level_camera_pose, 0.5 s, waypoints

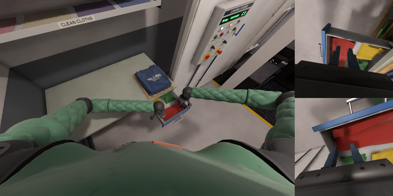R 335 867 464, 2 100 2, -88 3 -48, 37. L 115 830 335, 19 97 12, -53 0 85, 22. Base. Head 0 58. Camera 1665, 0 85 52, 100 0 0
R584717366502600502412503452037 L529707334519597512447500585022 B500500500 E500500

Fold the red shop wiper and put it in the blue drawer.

R582716366498600503412500453040 L506702328542587527447500585022 E500499
